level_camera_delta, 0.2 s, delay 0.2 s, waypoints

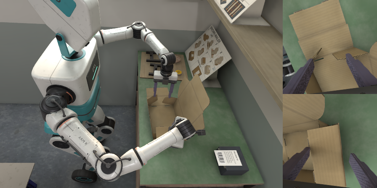R 211 810 441, 5 91 40, -19 40 -90, 98. L 176 807 711, 2 100 -8, 100 -3 -8, 80. Base. Camera 897, 4 75 66, 100 -6 0

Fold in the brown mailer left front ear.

R508509498511488495499 L500519501501501503502 B500500500
